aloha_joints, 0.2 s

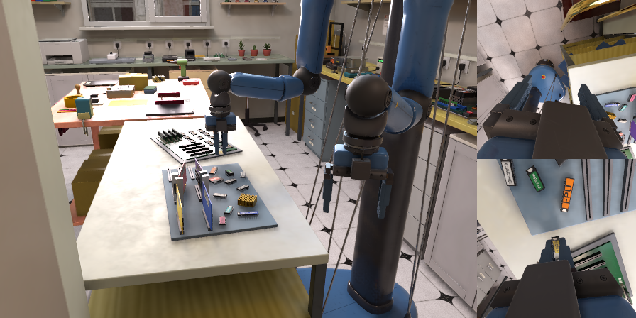R joints -1 -3 103 1 -100 -75, 416 -210 51, 0 1 -100, 97 -24 0, 14. L joints 28 -6 118 0 -111 25, 354 365 114, 1 1 -100, 81 -59 0, 94. Torso joints 805. Base. Camera 827 879 477, -37 -85 -37, -92 40 0
[0.497, -0.103, 2.052, -0.004, -1.933, 0.443, 1.00, -0.009, -0.058, 1.803, 0.009, -1.741, -1.316, 0.15, 0.805, 0.000, 0.000, 0.000]

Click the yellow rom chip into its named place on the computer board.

[0.497, -0.103, 2.052, -0.004, -1.933, 0.443, 1.00, 0.127, -0.027, 1.788, -0.002, -1.764, -1.497, 0.00, 0.805, 0.000, 0.000, 0.000]
